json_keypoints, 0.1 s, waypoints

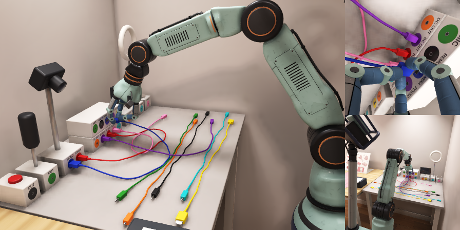R 632 1 85, 43 -1 -90, 90 0 43, 12, tips 0 -8 132, 16 5 147, -16 5 147. Base. Camera 149 843 446, 30 -89 -35, -95 -32 -2
{"arm": {"points": [580.4, 2.4, 193.7, 617.5, 1.1, 78.5, 646.0, 0.9, 92.0], "thumb": [0.0, -8.2, 132.2], "index": [15.8, 4.6, 147.3], "middle": [-15.7, 5.4, 147.5]}, "base": [0.0, 0.0, 0.000]}

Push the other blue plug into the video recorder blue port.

{"arm": {"points": [587.8, 2.8, 191.2, 631.0, 1.7, 78.9, 649.0, 1.6, 87.6], "thumb": [0.0, -7.0, 131.5], "index": [-3.1, -0.7, 138.4], "middle": [1.1, 1.9, 140.3]}, "base": [0.8, -0.2, 0.000]}
